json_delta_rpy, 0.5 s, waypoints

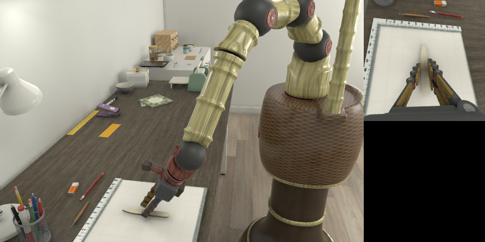R 548 516 39, 53 -16 -83, -1 -98 18, 20. Camera 272 1255 693, 19 -89 -42, -98 -20 -3

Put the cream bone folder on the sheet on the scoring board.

{"arm": {"position": {"x": -0.3, "y": 0.5, "z": 0.8}, "rotation": {"roll": 0.0, "pitch": -0.1, "yaw": 0.0}, "grip": 0.27}}
